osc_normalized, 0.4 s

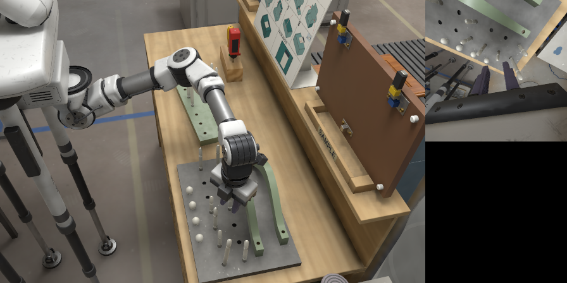R 620 -389 215, -5 6 -100, 62 -78 -8, 28. Camera 448 -966 1079, 15 68 -72, 98 -21 0

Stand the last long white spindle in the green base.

[-0.089, -0.404, -0.097, 0.013, 0.011, 0.001, 0.50]
